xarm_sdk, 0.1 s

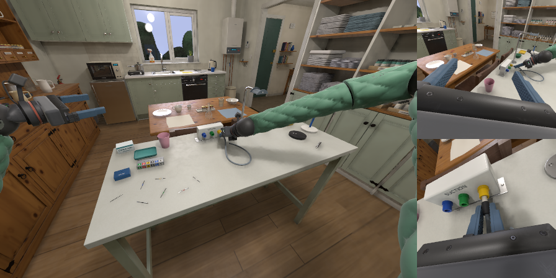R 821 -225 48, 74 28 -60, 18 -96 -23, 14. L 686 295 309, 70 -71 -7, -71 -67 -20, 110. Camera 148 -16 464, 83 -15 -53, -18 -98 0
right.set_servo_cartesian([821.3, -225.3, 47.8, -159.6, -49.8, -5.1])
right.set_gripper_position(109)
left.set_servo_cartesian([685.7, 295.3, 309.3, -110.0, -77.9, -116.1])
left.set_gripper_position(850)

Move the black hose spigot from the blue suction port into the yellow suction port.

right.set_servo_cartesian([826.5, -223.9, 48.4, -159.3, -50.1, -5.1])
right.set_gripper_position(0)
left.set_servo_cartesian([685.8, 295.5, 309.1, -109.8, -77.9, -116.3])
